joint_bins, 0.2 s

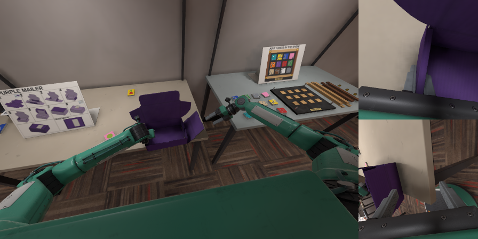R joints 36 57 -48 90 107 -63 10, 584 -303 848, 10 71 -70, 5 -71 -71, 84. L joints 42 33 -69 110 25 -86 71, 559 117 802, 45 2 -89, 6 -100 0, 9. Torso joints 661. Base. Camera 130 -15 1448, 64 -11 -76, -17 -99 0

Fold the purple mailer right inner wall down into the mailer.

129 123 125 135 119 133 140 194 128 128 128 128 128 128 128 0 128 128 128 128
